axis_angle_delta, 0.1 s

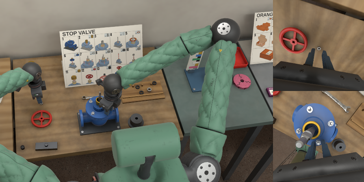R 537 -13 927, 5 4 -100, 64 -77 0, 20. L 747 281 831, 0 -7 -100, 100 -6 0, 25. Base. Camera -459 309 2437, 56 -25 -79, -29 -95 10

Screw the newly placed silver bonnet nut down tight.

right position: 0.1 -0.1 0.0; rotation: 0.00 0.00 1.00 24.0
left position: 0.0 0.0 0.0
base: 0.0 0.0 0.0
